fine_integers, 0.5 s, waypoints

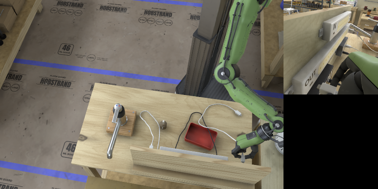R 375 -626 143, 21 -39 -90, -85 -52 3, 5, tips 18 33 107, 18 59 108, 7 45 63, -10 43 55. Base. Camera 288 -1147 1393, -31 37 -88, 80 59 -4
37471,-62565,14261,24811,-13782,5567,465,1828,3270,10665,1814,5933,10792,658,4536,6259,-1014,4290,5542,0,0,0

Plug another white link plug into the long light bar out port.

37833,-63215,14244,24918,-13810,5508,0,1777,3919,10411,1923,5234,10381,662,4536,6201,-1015,4286,5550,2,0,-1
